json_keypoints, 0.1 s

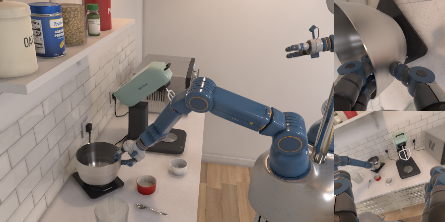R 275 -153 1533, 70 66 -28, 55 -75 -37, 115, tips 0 -72 116, 15 70 117, -15 70 117. L 552 551 1055, 46 52 -72, -47 -55 -69, 3, tips 0 11 114, 15 -15 116, -15 -15 116. Camera -432 1076 1835, 71 -55 -43, -59 -80 5
{"right": {"points": [191.3, -232.2, 1565.8, 238.3, -103.2, 1557.7, 312.7, -203.6, 1507.7], "thumb": [0.0, -71.6, 115.8], "index": [15.3, 70.4, 117.4], "middle": [-15.3, 70.4, 117.4]}, "left": {"points": [497.0, 488.3, 1141.0, 546.3, 544.8, 1046.6, 557.3, 557.5, 1062.9], "thumb": [0.0, 10.7, 114.4], "index": [14.6, -15.1, 116.4], "middle": [-15.2, -15.2, 116.4]}}

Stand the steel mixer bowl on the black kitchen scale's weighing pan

{"right": {"points": [191.0, -232.7, 1565.7, 238.0, -103.7, 1557.8, 312.5, -204.0, 1507.8]}, "left": {"points": [497.3, 488.3, 1140.2, 547.6, 546.6, 1047.6, 557.0, 557.4, 1061.7], "thumb": [0.0, 9.8, 113.4], "index": [14.6, -13.7, 115.4], "middle": [-15.2, -14.3, 115.4]}}
